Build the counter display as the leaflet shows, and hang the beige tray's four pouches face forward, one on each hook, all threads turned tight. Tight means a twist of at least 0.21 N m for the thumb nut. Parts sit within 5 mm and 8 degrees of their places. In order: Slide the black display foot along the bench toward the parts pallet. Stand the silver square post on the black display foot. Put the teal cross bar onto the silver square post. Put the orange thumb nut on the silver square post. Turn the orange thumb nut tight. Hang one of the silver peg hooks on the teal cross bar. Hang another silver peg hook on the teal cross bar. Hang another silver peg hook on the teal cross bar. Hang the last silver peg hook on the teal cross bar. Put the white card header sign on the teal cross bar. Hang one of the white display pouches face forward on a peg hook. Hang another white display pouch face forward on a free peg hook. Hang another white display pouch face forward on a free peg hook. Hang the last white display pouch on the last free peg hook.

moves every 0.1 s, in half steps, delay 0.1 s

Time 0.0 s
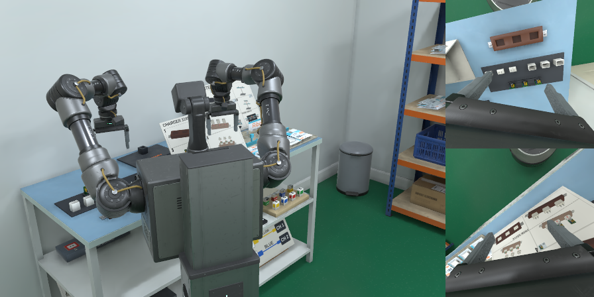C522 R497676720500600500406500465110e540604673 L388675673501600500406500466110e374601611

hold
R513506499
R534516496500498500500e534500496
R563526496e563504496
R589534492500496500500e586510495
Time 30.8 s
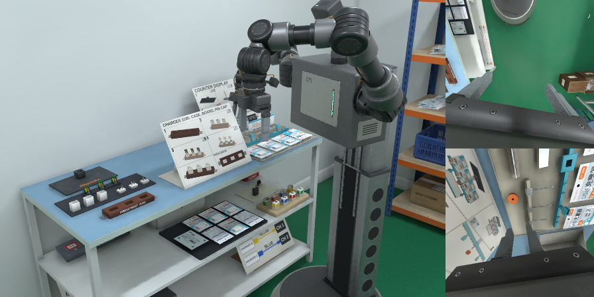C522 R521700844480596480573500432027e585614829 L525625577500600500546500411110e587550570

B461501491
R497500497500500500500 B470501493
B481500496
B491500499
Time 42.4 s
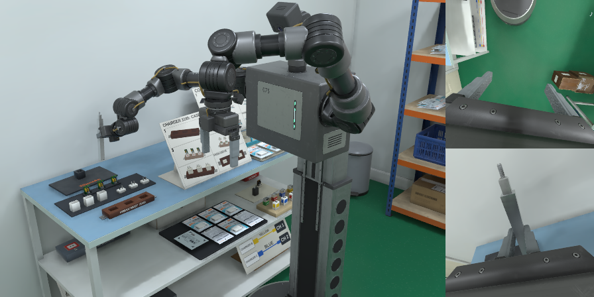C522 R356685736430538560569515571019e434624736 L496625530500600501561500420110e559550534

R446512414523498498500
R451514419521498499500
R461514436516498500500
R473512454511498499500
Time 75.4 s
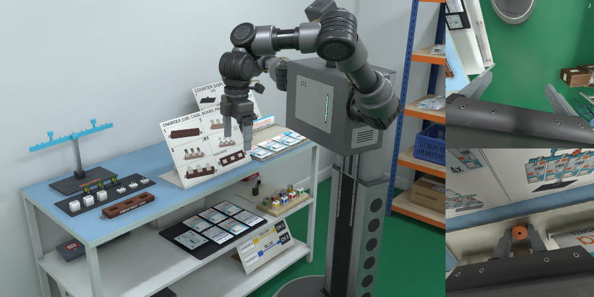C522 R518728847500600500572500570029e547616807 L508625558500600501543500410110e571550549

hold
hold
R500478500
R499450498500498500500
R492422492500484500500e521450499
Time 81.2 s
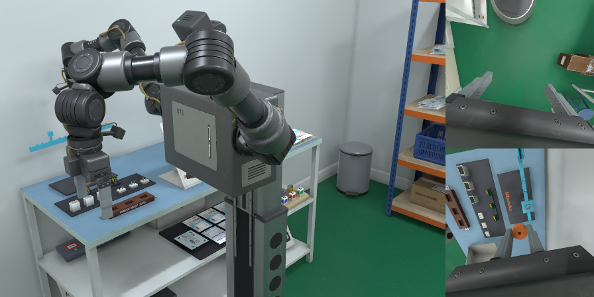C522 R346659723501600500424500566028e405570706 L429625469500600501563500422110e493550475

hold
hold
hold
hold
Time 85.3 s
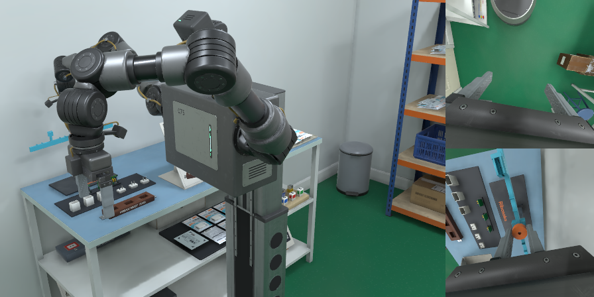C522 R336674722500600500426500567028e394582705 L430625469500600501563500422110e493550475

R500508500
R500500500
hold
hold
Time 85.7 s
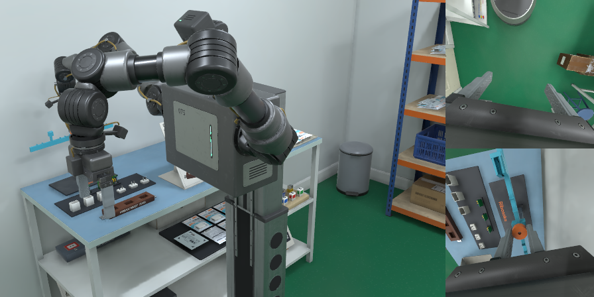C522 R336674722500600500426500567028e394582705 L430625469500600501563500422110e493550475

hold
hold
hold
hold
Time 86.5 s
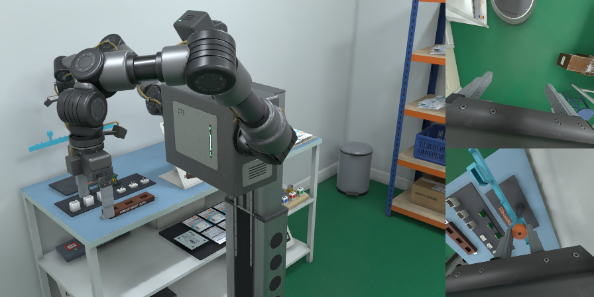C522 R336674722500600500468500595028e394585707 L430625469500600501563500422110e493550475

R500500500500618500500e500520508
R500500500500618500500e498506501
R500500500500618500500e498500500
R500500500500618500500e498500500
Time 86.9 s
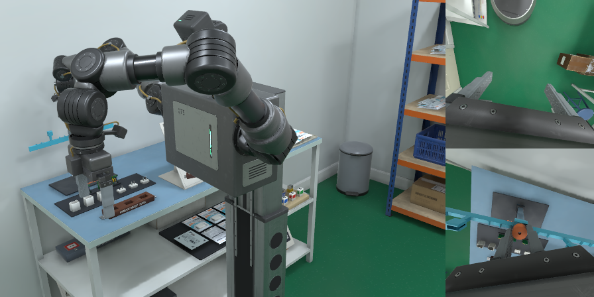C522 R336674722500600500548500587028e394587708 L430625469500600501563500422110e493550475

R500500500500618500500e500500500
R502500500500620500500e500498500
R502500500500620500500e500498500
R500500500500620500500e500500500
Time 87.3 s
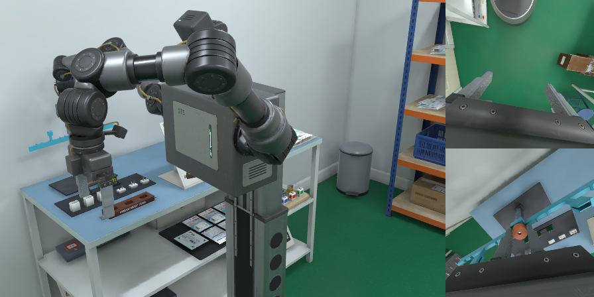C522 R336674722500600500597500524028e394587708 L430625469500600501563500422110e493550475

R500500500500620500500e498502500
R500500500500618500500e500500500
R500500500500618500500e500502500
R500500500500620500500e500506502
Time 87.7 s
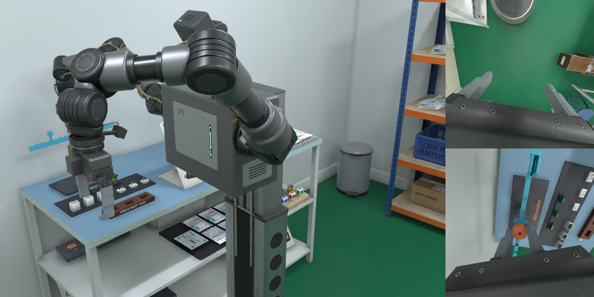C522 R336674722500600500583500445028e394587708 L430625469500600501563500422110e493550475

R500500500500620500500e500502500
R500500500500618500500e500498500
R502500499500618500500e500498500
R500500498500620500500e502500500
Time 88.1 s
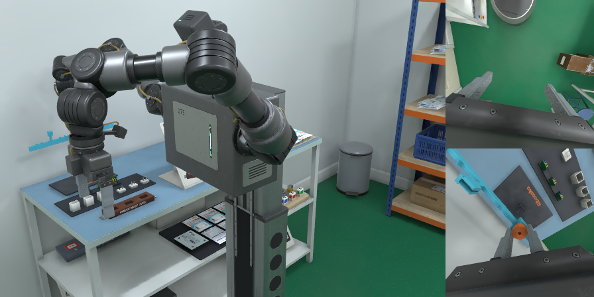C522 R336674722500600500515500401028e394588708 L430625469500600501563500422110e493550475

R500500500500618500500e500496498
R500500500500620500500e499496498
R500502500500620500500
R500502500500612500500e502516507
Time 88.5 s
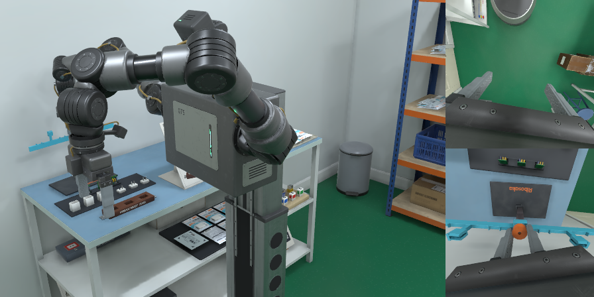C522 R336674722500600500437500423028e394588708 L430625469500600501563500422110e493550475

R500500500500572500500
hold
hold
R500500500500500500500
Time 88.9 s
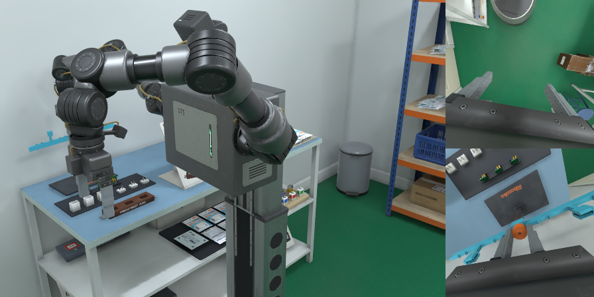C522 R336674722500600500416500446028e394589708 L430625469500600501563500422110e493550475

hold
R502500500500502500510
R502500500500502500506
R500500500500500500500
hold
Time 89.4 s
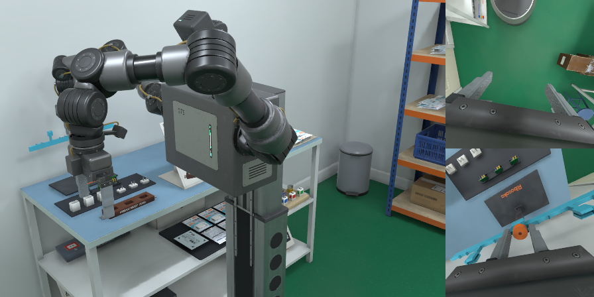C522 R336674722500600500415500447034e394589708 L430625469500600501563500422110e493550475

R500500498500476500500
R500500500500434500500
R502500500500400500500
R502500499500386500500
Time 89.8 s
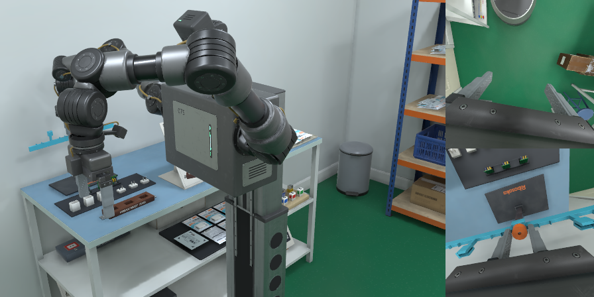C522 R336674722500600500442500418034e394587707 L430625469500600501563500422110e493550475

R500500498500386500500
R500498500500384502500
R500498500500386500500e494468482
R500498500500384500500
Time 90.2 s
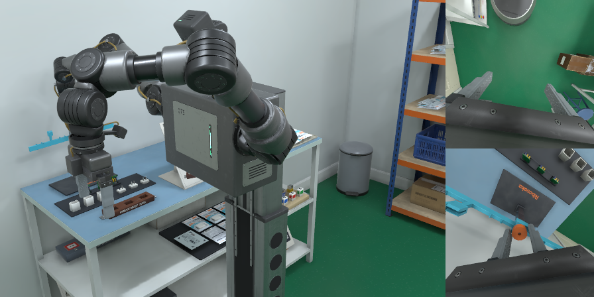C522 R336674722500600500518500402034e393581705 L430625469500600501563500422110e493550475

R500500500500384500500
R500500500500386502500
R500500500500386500500
R500498500500384500500
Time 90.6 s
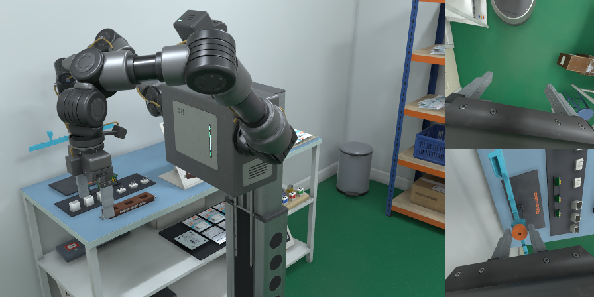C522 R336674722500600500584500445034e392576701 L430625469500600501563500422110e493550475

R502500500500384500500e487474472
R500498500500384502500
R500498500500386500500
R500498498500386500500
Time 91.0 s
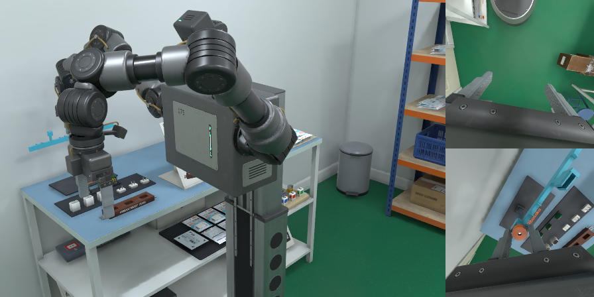C522 R336674722500600500597500523034e389572695 L430625469500600501563500422110e493550475

R500500500500384500500
R500500500500386502500
R500500500500386502500
R502498500500386500500
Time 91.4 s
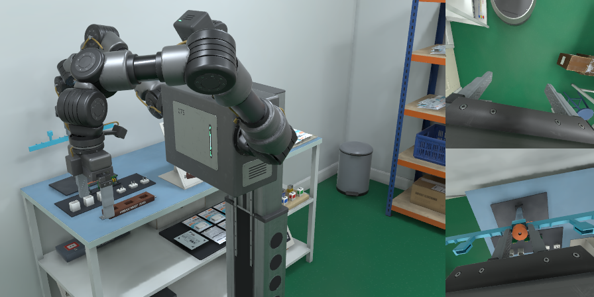C522 R336674722500600500551500586034e386569690 L430625469500600501563500422110e493550475

R502498500500386500500
R500500500500386500500
R500500500500386500500
R500500500500386500500
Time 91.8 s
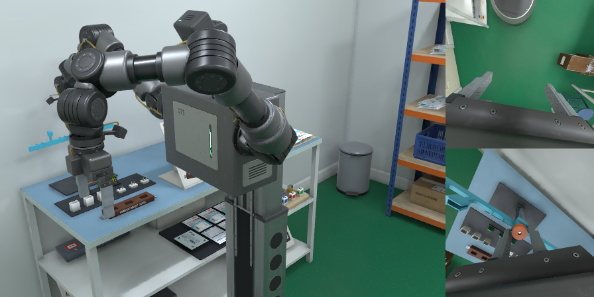C522 R336674722500600500473500596034e382569685 L430625469500600501563500422110e493550475

R500500500498386500500e476506473
R500500500498384501500
R502500500500408500500
R500500500500454500500
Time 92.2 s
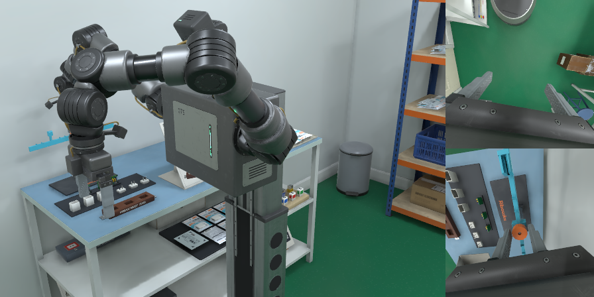C522 R336674722500600500414500552034e378570680 L430625469500600501563500422110e493550475

hold
hold
R502498500500500502465
hold
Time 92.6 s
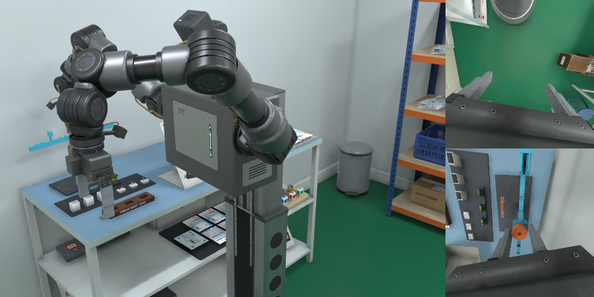C522 R336674722500600500411500546034e377570680 L430625469500600501563500422110e493550475

R500498500500500500500
R500500498
hold
hold
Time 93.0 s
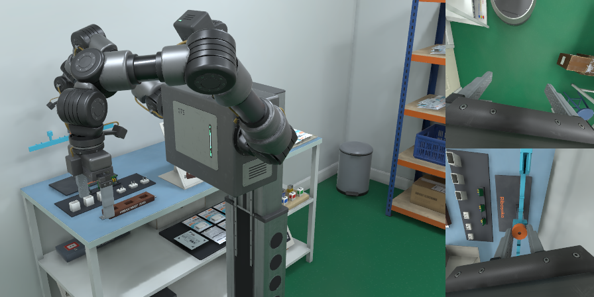C522 R336674722500600500411500546028e377570679 L430625469500600501563500422110e493550475

R500500500500526500500
R500500500500570500500
R500500500500604500500
R502500500500616500500
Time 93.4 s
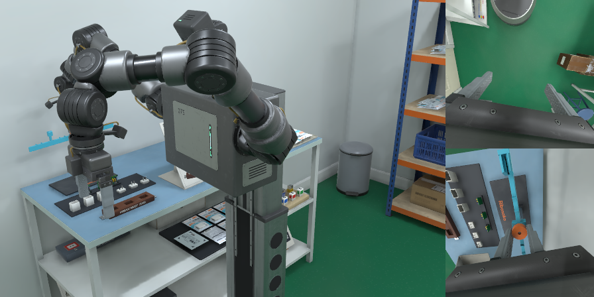C522 R336674722500600500437500578028e380569682 L430625469500600501563500422110e493550475

R502500500500618500500
R500500500500618500500
R500500500500618500500
R500500500500618500500
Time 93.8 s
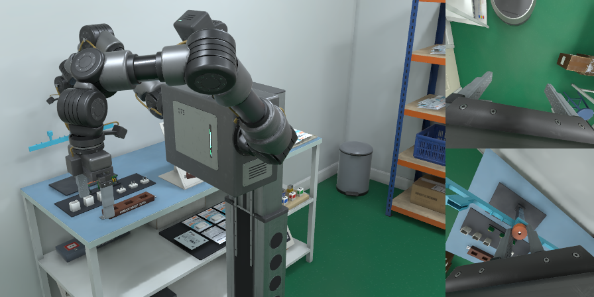C522 R336674722500600500515500599028e384569688 L430625469500600501563500422110e493550475

R500500500500616500500
R500500500500616500500
R500500500500618500500e513512522
R500500500500620500500
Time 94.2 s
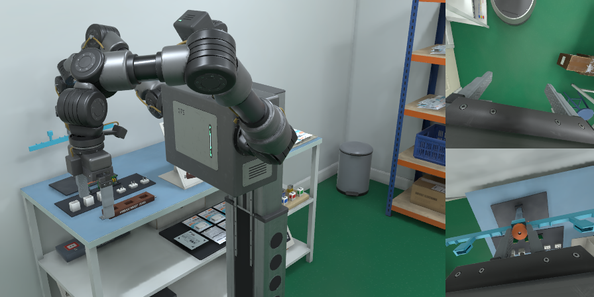C522 R336674722500600500582500557028e388570693 L430625469500600501563500422110e493550475

R500500500500618500500
R500500500500618500500
R500500500500618500500
R500500500500618500500
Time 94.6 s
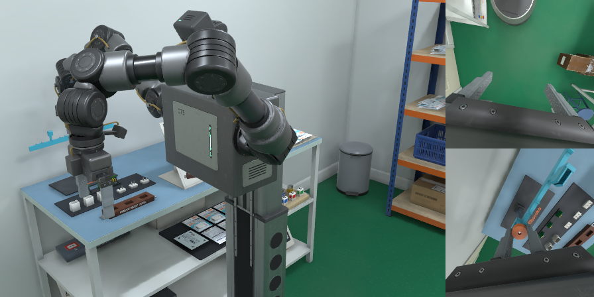C522 R336674722500600500597500477028e391574698 L430625469500600501563500422110e493550475

R500500500500616500500
R500500500500620500500
R500500500500618500500e508524518
R500500500500618500500
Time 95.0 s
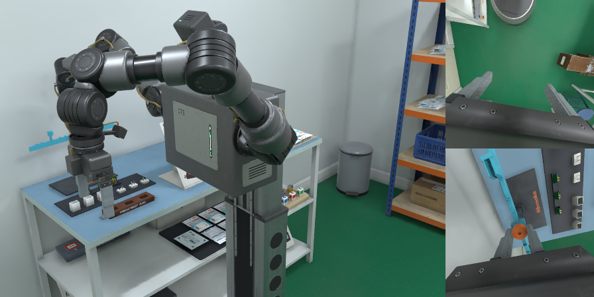C522 R336674722500600500549500413028e393579703 L430625469500600501563500422110e493550475

R500500500500618500500
R500500500500618500500
R500500500500618500500
R502500500500618500500
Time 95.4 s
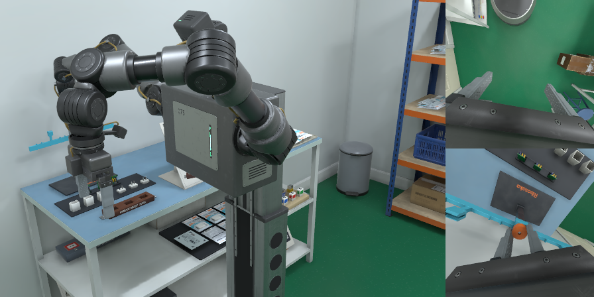C522 R336674722500600500470500405028e394585707 L430625469500600501563500422110e493550475

R500500498500618500500
R500500498500618500500
R500500498500594500500e499516506
R502500500500550500500
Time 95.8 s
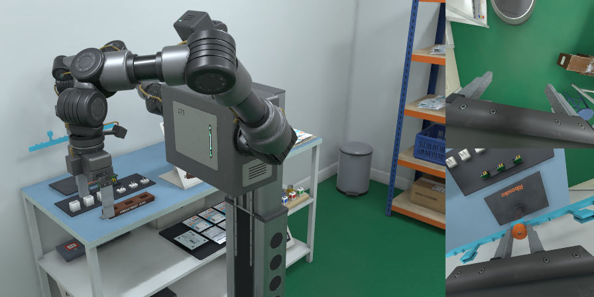C522 R336674722500600500411500453028e395591709 L430625469500600501563500422110e493550475

hold
hold
R500500500
R500500500500500500510
R500500500500500500506
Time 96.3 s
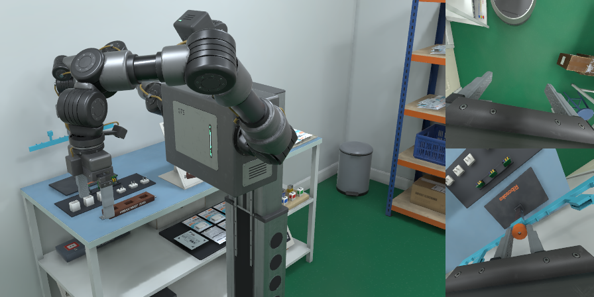C522 R336674722500600500409500459028e395591709 L430625469500600501563500422110e493550475

hold
hold
R500500500500492500500
R500500500500454500500
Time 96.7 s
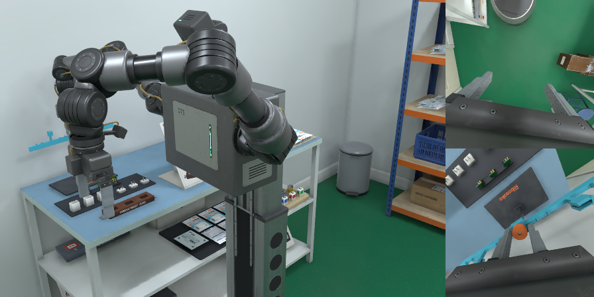C522 R336674722500600500409500458034e395591709 L430625469500600501563500422110e493550475

R500498500500412500500
R500498498500388500500
R500498498500382500500
R502500499500384500500
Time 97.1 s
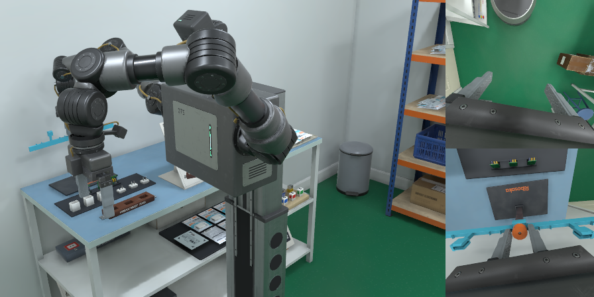C522 R336674722500600500457500410034e394586707 L430625469500600501563500422110e493550475

R502500500500384500500
R500500500500382500500e493466480
R500498502500382500500
R500498500500382500500
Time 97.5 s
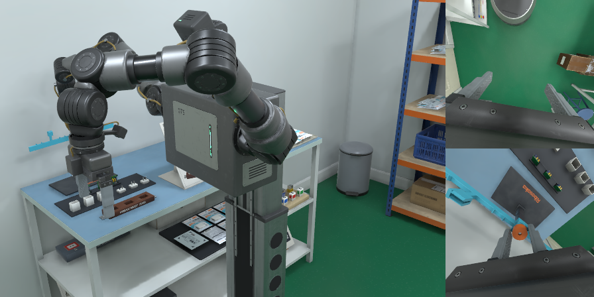C522 R336674722500600500537500407034e393580703 L430625469500600501563500422110e493550475

R500500500500382502500
R500500500500382502500
R500498500500384500500
R500498500500384500500
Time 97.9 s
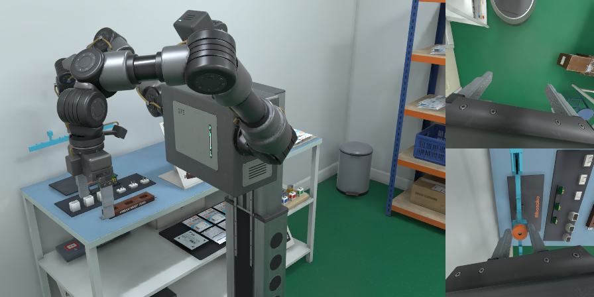C522 R336674722500600500593500464034e391575699 L430625469500600501563500422110e493550475

R500500498500382500500
R502500500500382502500
R500498500500382502500e485480471
R502500500500384500500
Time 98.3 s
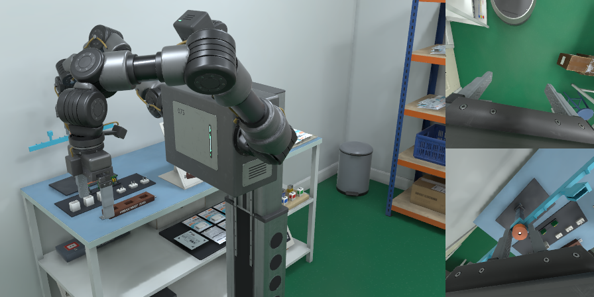C522 R336674722500600500590500544034e388571694 L430625469500600501563500422110e493550475

R500500500500384500500
R500500498500382500500
R500498500500382502500
R500498500500382502500
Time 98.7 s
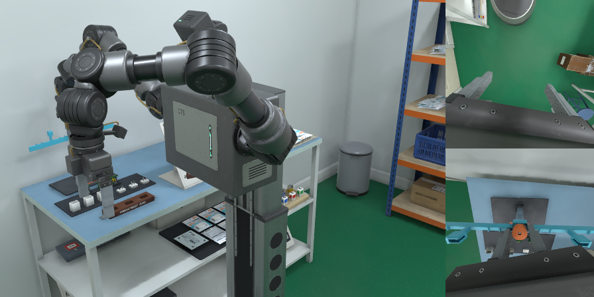C522 R336674722500600500528500596034e385569688 L430625469500600501563500422110e493550475

R502500500500384500500
R502500500500382500500
R500500500500384500500
R500500500500384500500
